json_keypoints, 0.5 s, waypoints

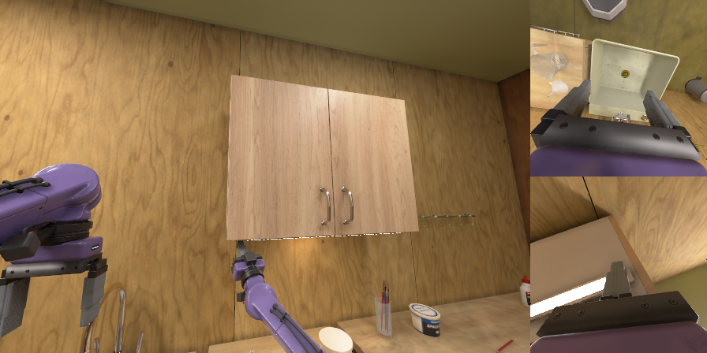R 814 -84 478, 85 19 49, -22 98 0, 0. L 520 246 453, 0 0 -100, 0 100 0, 94. Camera 135 -20 643, 97 -22 13, -23 -97 0
{"right": {"points": [711.8, -106.8, 418.8, 815.9, -94.0, 478.1, 811.5, -74.5, 478.1]}, "left": {"points": [519.9, 246.1, 572.9, 519.8, 303.1, 452.9, 519.8, 189.1, 452.9]}}

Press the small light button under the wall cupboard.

{"right": {"points": [640.0, -133.2, 405.6, 744.0, -118.9, 464.5, 739.4, -99.4, 464.5]}, "left": {"points": [518.8, 246.6, 573.2, 518.9, 303.6, 453.2, 518.9, 189.6, 453.2]}}
